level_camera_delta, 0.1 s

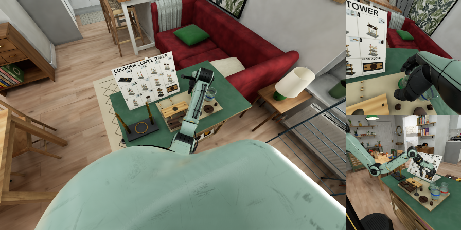R 120 679 614, -20 98 4, 27 2 96, 62, tips 19 15 149, 30 96 150, 9 96 150, -13 48 79. Camera 833, 0 86 50, 100 0 0

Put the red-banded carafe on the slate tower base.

R539502537499505491501t500500500i500500500m500500500r500500499
